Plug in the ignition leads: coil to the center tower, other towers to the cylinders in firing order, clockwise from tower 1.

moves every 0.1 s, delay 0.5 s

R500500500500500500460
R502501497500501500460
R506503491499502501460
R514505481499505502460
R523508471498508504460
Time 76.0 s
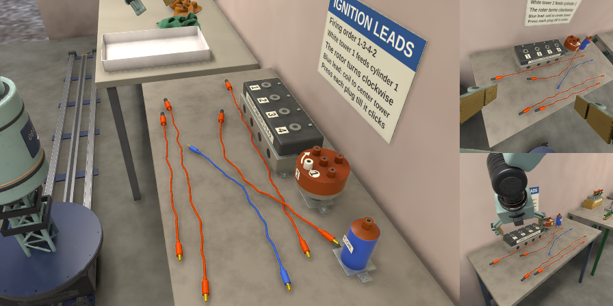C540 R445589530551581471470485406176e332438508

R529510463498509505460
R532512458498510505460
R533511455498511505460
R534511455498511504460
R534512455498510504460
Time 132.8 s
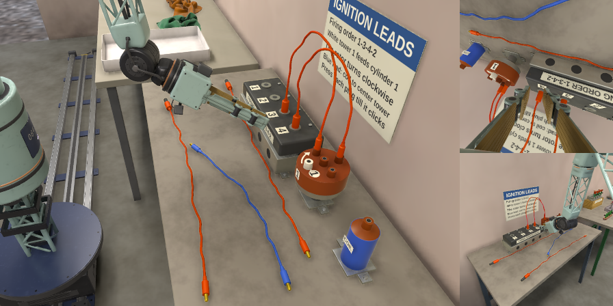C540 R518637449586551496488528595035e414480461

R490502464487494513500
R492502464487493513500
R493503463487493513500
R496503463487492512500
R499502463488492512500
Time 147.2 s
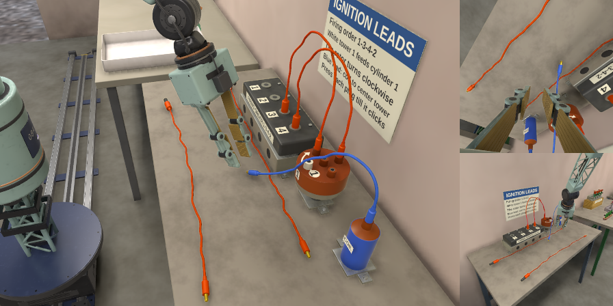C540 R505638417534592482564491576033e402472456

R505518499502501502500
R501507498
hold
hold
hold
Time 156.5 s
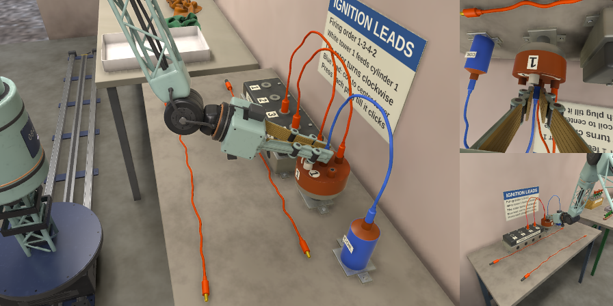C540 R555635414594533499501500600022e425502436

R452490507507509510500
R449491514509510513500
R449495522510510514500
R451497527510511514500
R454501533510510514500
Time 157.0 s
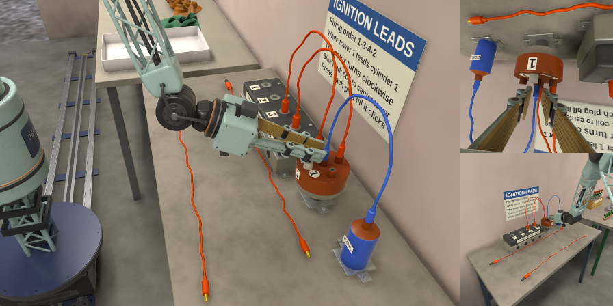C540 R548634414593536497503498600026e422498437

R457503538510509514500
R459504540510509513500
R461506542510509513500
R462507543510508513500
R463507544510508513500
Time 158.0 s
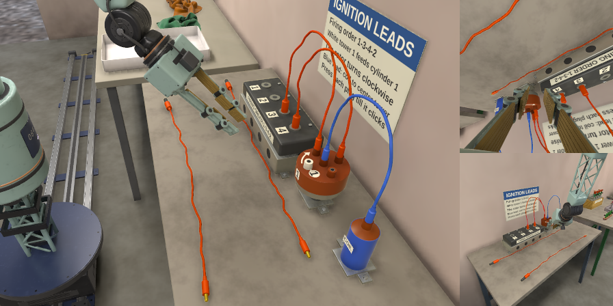C540 R500632443569571487542475587038e395464466

R468506549511507513500
R468506550511507513500
R469506552510508514500
R471505554510508514500
R471504554510507514500
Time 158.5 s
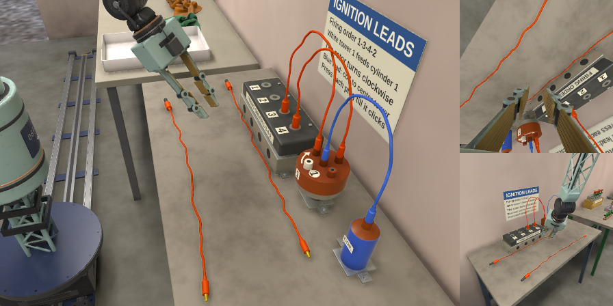C540 R481636467551586492560471575038e387457479

R470505552510507514500
R472508550510508515500
R473514547510508516500
R476520542510508517500
R482527532509509517500
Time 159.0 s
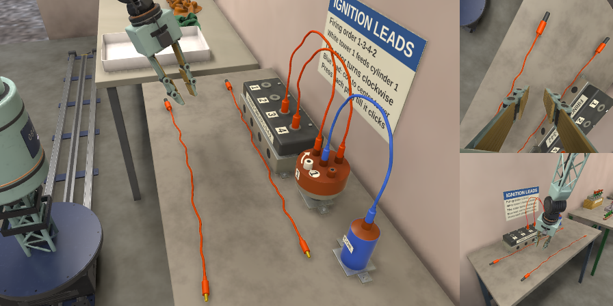C540 R464640492531595501576474560038e382455490

R488531522508509516500
R494528511506506511500
R498520505504503506500
R499510501
hold
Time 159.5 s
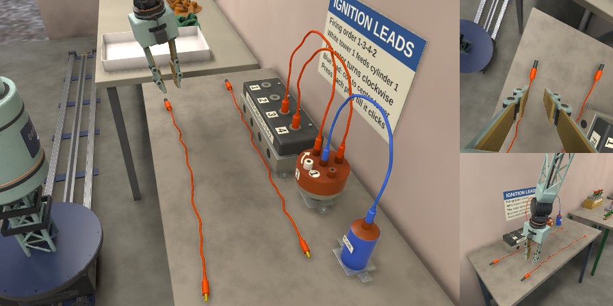C540 R449646517508599512589488544038e387458499

hold
hold
R500506501
R500512501
R500521502
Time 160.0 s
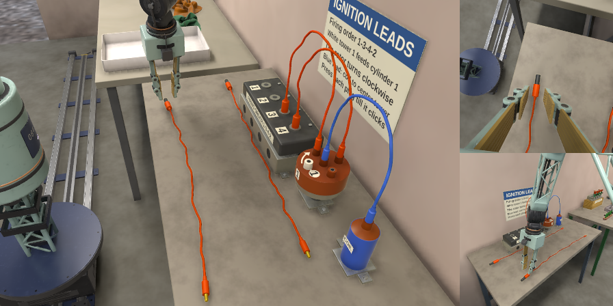C540 R446658523493598519594500534038e402468501

R500524502
R499522502500500500500
R500515501
R499507500
R500502500
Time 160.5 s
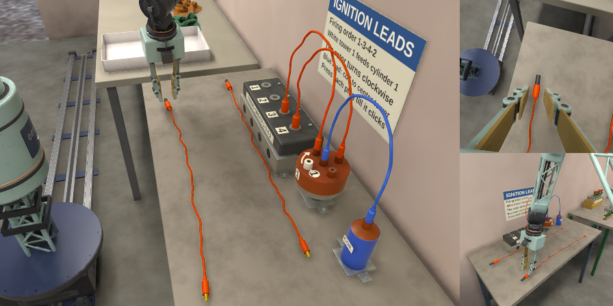C540 R446660523493598520594500534038e404469501

hold
R500500500500500500462
hold
R500501500
hold
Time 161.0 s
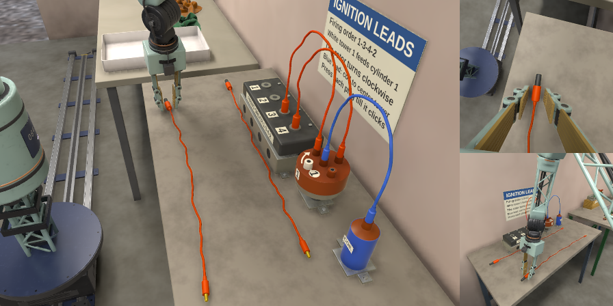C540 R445670524493598520594500535038e412476502

hold
hold
hold
hold
R500494500500499499500
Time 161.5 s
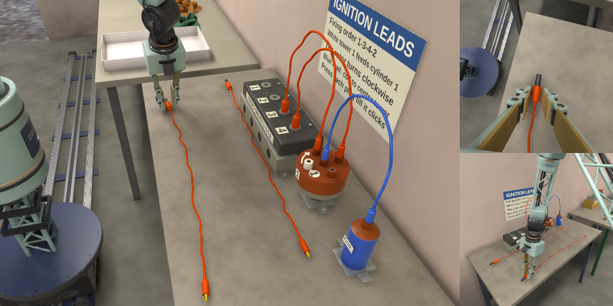C540 R445670524493598520594500535027e412476502

R501487500499497497500
R500479499496494494500
R501476499493490491500
R502472499492488489500
R504471498492488488500
R507472496493489487500
R510473495494490486500
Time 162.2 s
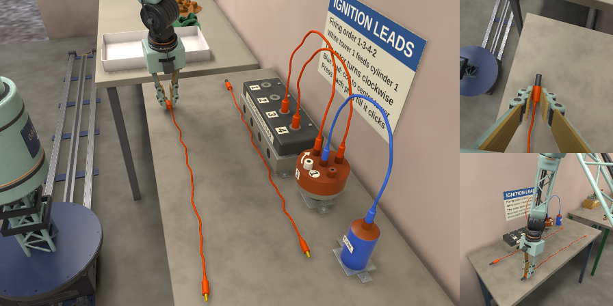C540 R446667523494598519593498537019e409474502

R514475495496491485500
R515477494498491484500
R519480493498492483500
R522482491498492483500
R527483487496492484500
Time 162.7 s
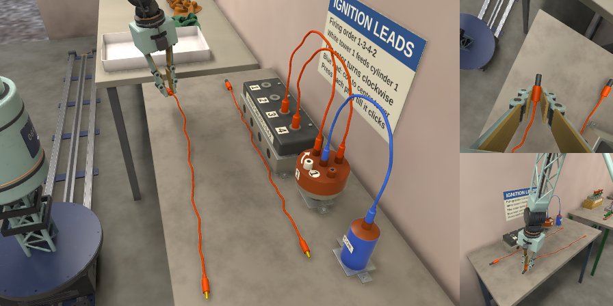C540 R447653522512599508582486555019e391461506

R532485486495492484500
R535488487493492484500
R538490486492492484500
R539490485492492484500
R539490485491493484500
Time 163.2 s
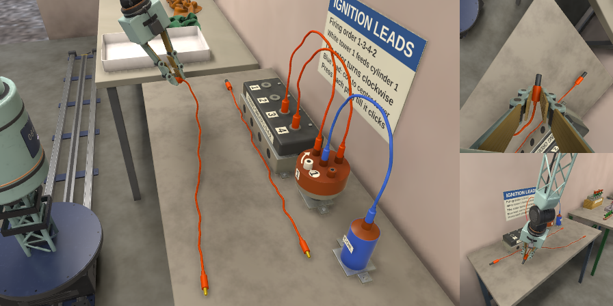C540 R457641519539592507565467569019e379454504

R538491486491493484500
R538492486490494484500
R538491486490494484500
R538491487489494484500
R538492486488495484500
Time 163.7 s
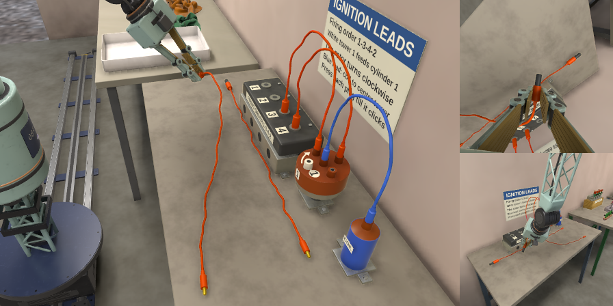C540 R475634512561579506543461582019e384456501

R539493486488495485500
R539495487488496485500
R539496488488496485500
R539498490488496484500
R539500491488497484500
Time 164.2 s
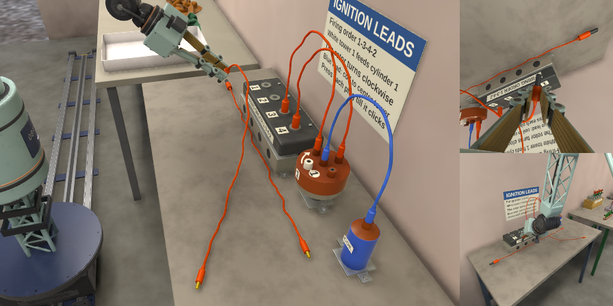C540 R495629505579561503521468592019e396463499

R538504494488497485500
R535506496489498486500
R527506498493499490500
R518506499497500494500
R508503499499500498500
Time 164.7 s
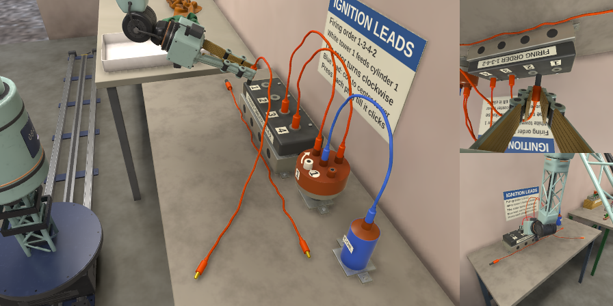C540 R516625499592540500506485599019e412476497

hold
hold
hold
R501501500
hold
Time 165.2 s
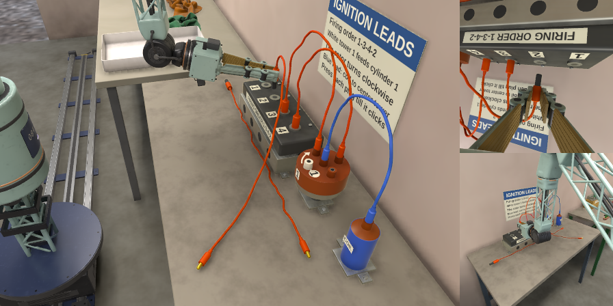C540 R532627497598522499501499600019e428493497

hold
R500505500
R500509500
R500512500
R500511500
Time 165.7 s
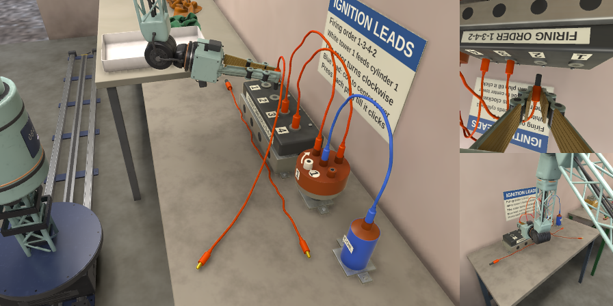C540 R532628497598521499501500600019e429493497

R500510500
R500509500
R500506500
R500505500
R500505500
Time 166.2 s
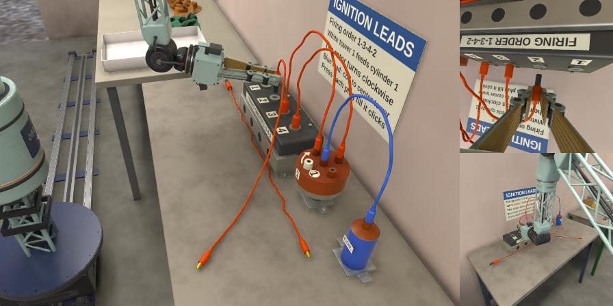C540 R533631497598522499501500600019e431496497

R500506500
hold
hold
hold
R500504500
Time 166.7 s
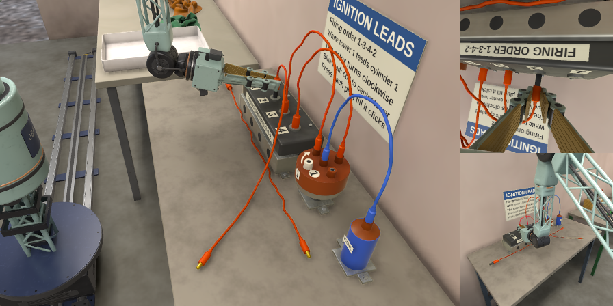C540 R533635497598521499501500600019e434500497

R500509500
R500512500
R500513500
R500514500
R500516500
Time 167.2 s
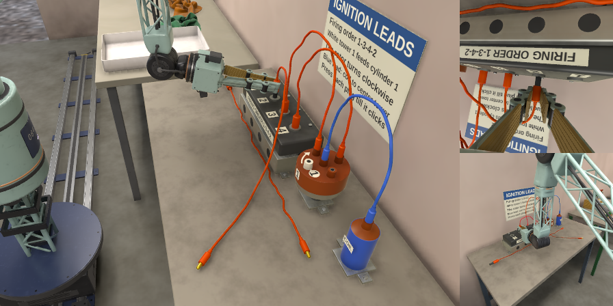C540 R533637497598522499501500600019e435501497

R500519501
R500519501
R500517500
hold
hold
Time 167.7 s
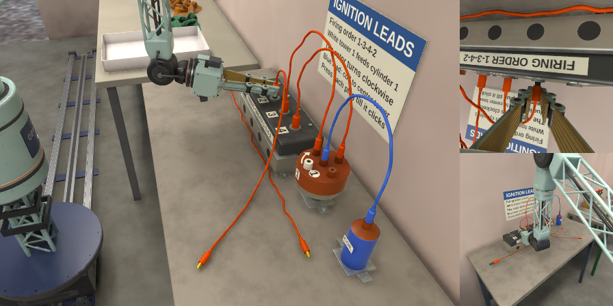C540 R532640497598520499501500600019e438506497

R501509500
R501503500
R501500500
R501498500
hold
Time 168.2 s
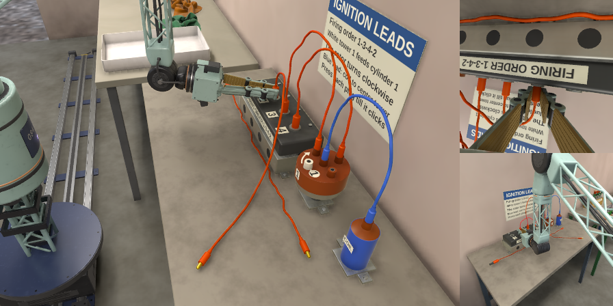C540 R532643497598517499501500600019e441510497

hold
hold
R500499500500500500512
R500501500
hold
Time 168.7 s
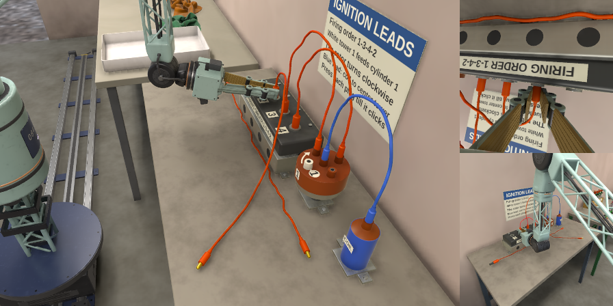C540 R533642497598521499501500600019e439507497

R498501500500500501500
R492498500
R485496500499500502500
R474493500498499506500
R465491498496497510500
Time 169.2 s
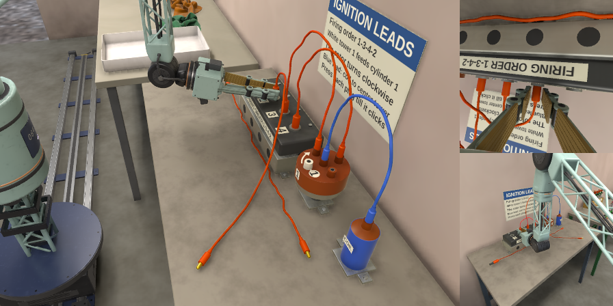C540 R533643497598521499501500600032e439507497

R459489492493496513503
R459491484491496515500
R460493474490496517500
R464495463490496518500
R470498454489496518500
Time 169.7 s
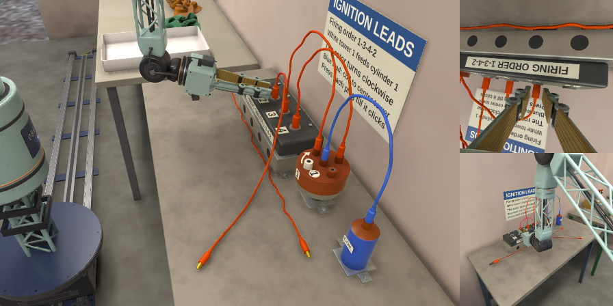C540 R524640497596527499500502600031e436502497

R476500448489496517500
R482502445489496517500
R486503443489497517500
R487503443488496517500
R489503444488496516500
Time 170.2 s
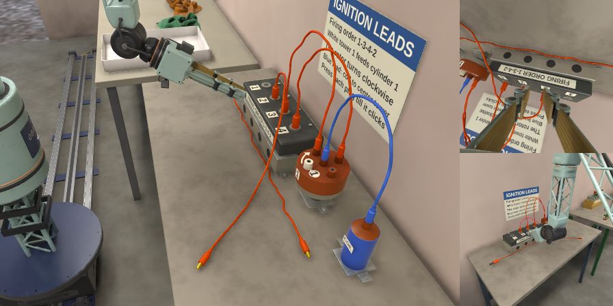C540 R504636484586551499490518598034e416479487

R490503444489495516500
R491503444489495517500
R493503443489495517500
R495503445490494516500
R496503445490494516500
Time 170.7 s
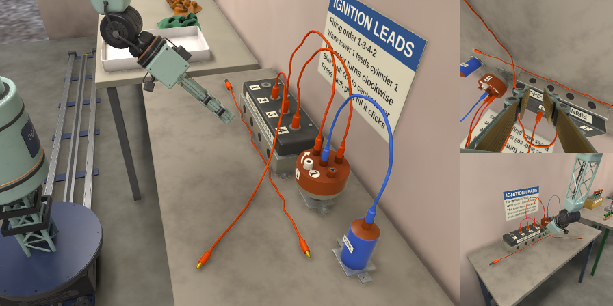C540 R495638458571570495476531592034e399466470

R497503444490493516500
R499501443491493517500
R500497439492493517500
R500501444492493517500
R501504447491493517500
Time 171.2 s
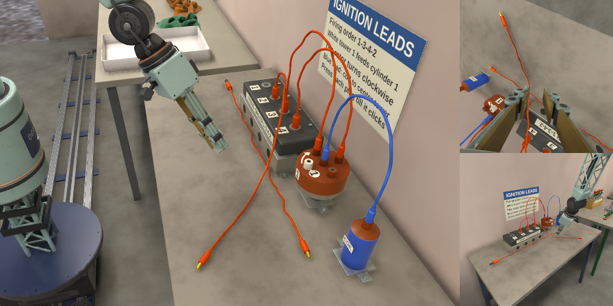C540 R490640427548587487454538580034e393464458

R501505448491493517500
R501507449492493517500
R500514452493494517500
R500520457493494517500
R499526467494494517500
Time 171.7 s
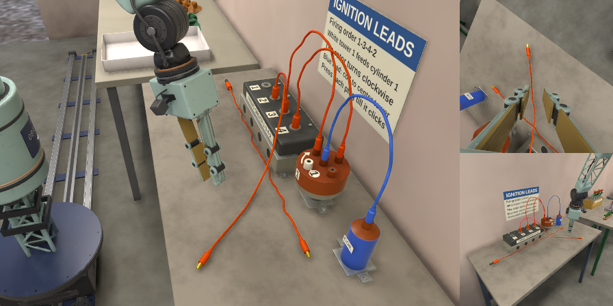C540 R489641398522596481432529567034e398471447

R499530477496494517500
R499528488497496512500
R500521495497498505500
R499510499497499501500
R500504500
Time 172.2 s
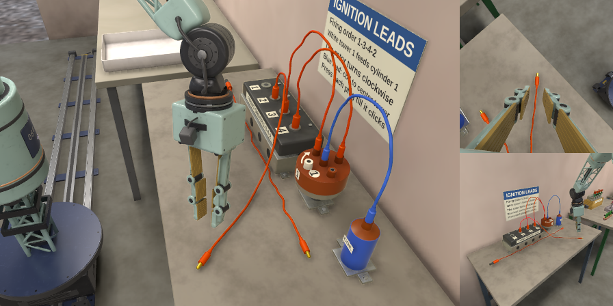C540 R489647374495596474417510555034e411486436

hold
hold
R500506499
R500513498
R499521497
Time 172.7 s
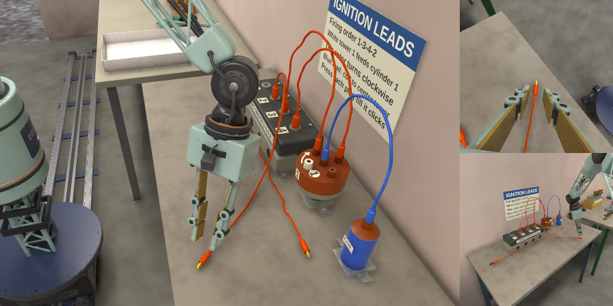C540 R488657369482594471414499551034e422501432

R498524497
R498521497
R499516498500500499466
R500508499
R500503499
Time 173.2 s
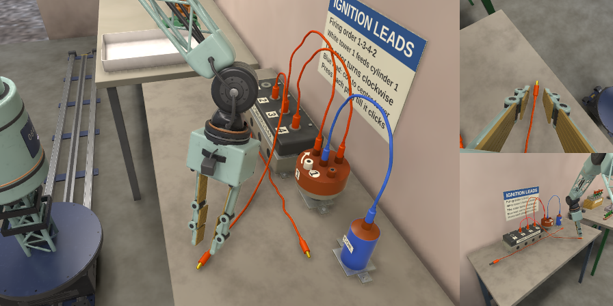C540 R488660369482594471414500550034e423502432

hold
hold
hold
R500500500
hold
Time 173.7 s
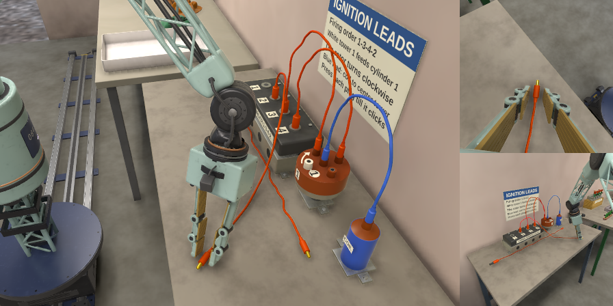C540 R487670368483594471414500551034e426507429

hold
R500493501
R501485501502502498500
R502475502507505495500
R502469502511508492500
R504466504515509491500
R507465505516509489500
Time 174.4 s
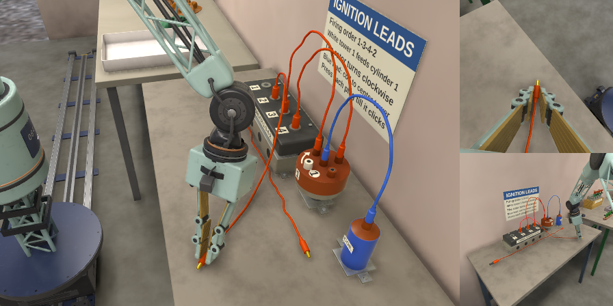C540 R487670368483594471414500551014e426507429

R511468506516508489500
R514469508516508488500
R519471509516507487500
R521473510516506486500
R525477512516505485500
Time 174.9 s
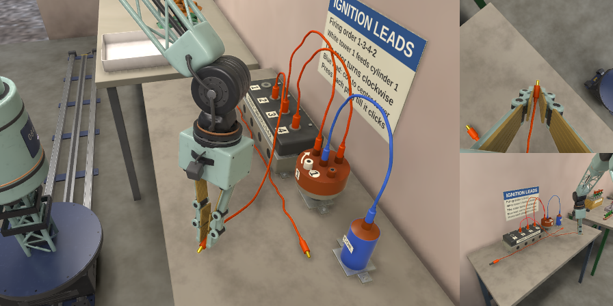C540 R489655369492599486420502560014e417498426

R528479512516504485500
R529482512516504485500
R530485513516504484500
R531486514515504483500
R532486514514504483500
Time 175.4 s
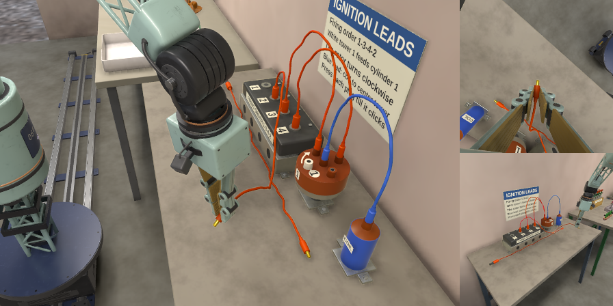C540 R498639374513598512429501570014e406491420

R532486514514505483500
R532487514514505483500
R533487514514505483500
R534487514513506483500
R535489515513507483500
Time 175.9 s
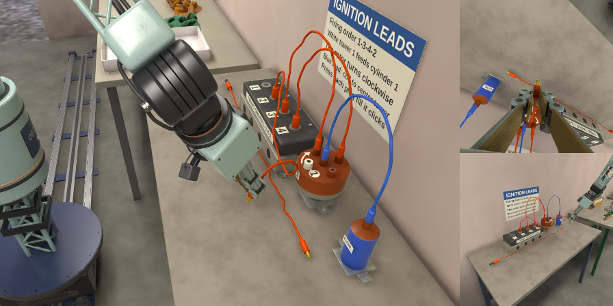C540 R513630381538586533434500575014e403492413

R535491516512508482500
R537495517511508482500
R538500518510509484500
R539508519508506488500
R536513518504503491500
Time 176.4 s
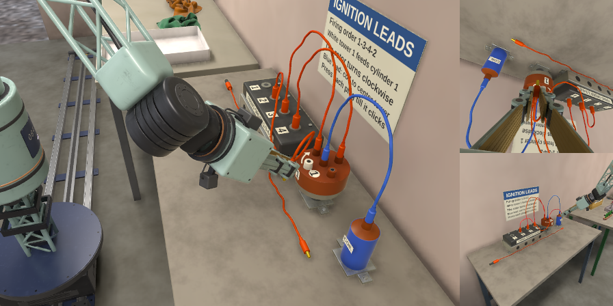C540 R531623389562564546441499581014e404497409

R527514513502501494500
R516511510
R507505504
R502502502
hold
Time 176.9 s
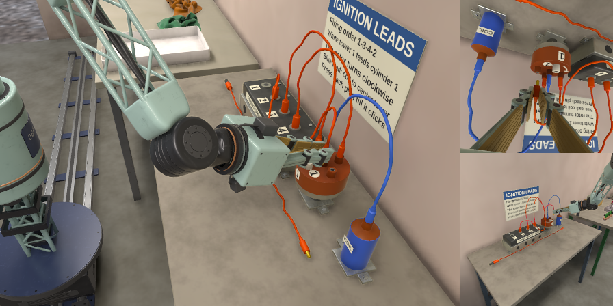C540 R550623398580539546451499587014e413506409

hold
hold
hold
hold
hold
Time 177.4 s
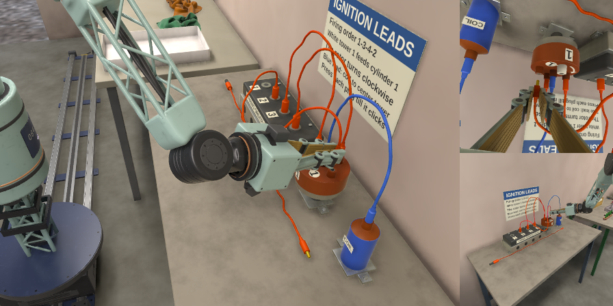C540 R556627401582535545451500587014e419513410

hold
hold
hold
hold
hold
